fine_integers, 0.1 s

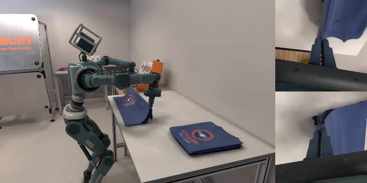R 452 -323 134, -13 1 -99, -99 0 13, 4. L 454 304 134, -13 0 -99, -99 0 13, 4. Base. Camera 42 -1416 581, 27 92 -28, 96 -28 -1
45160,-32311,13365,21531,-21571,-1522,410,45429,30417,13368,21510,-21595,-1381,364,0,0,0

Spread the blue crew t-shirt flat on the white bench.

46454,-32336,12062,21399,-21449,-1652,0,46789,30454,12066,21446,-21530,-1513,0,-19,10,0
